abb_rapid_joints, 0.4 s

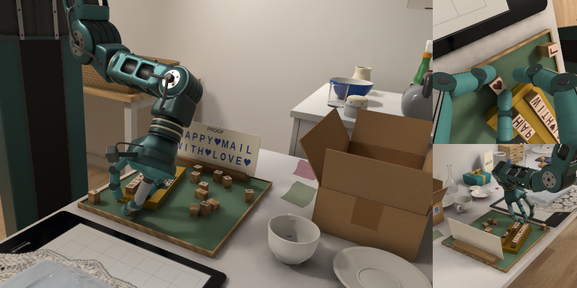R joints -3 13 74 -34 -79 -146, 404 -69 39, -42 -21 -88, -77 60 23, 25, tips 0 -21 152, 17 10 151, -19 11 152. Torso joints 753. Base. Camera 923 -443 399, -60 72 -35, 75 65 8
MoveAbsJ [-3.2,12.5,73.6,-34.3,-78.7,-145.6], vmax, fine, tool0;
g_MoveTo 24.8;
Set_thumb [0.0,-21.3,152.4];
Set_index [16.6,9.6,151.2];
Set_middle [-18.7,10.8,152.3];
Set_torso [752.8];
Set_base [0.0,0.0,0.0];

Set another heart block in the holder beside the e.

MoveAbsJ [-3.3,11.8,78.8,-34.2,-82.4,-147.4], vmax, fine, tool0;
g_MoveTo 26.8;
Set_thumb [0.0,-21.2,152.4];
Set_index [17.8,10.2,151.7];
Set_middle [-18.9,10.8,152.3];
Set_base [-0.2,0.0,0.0];
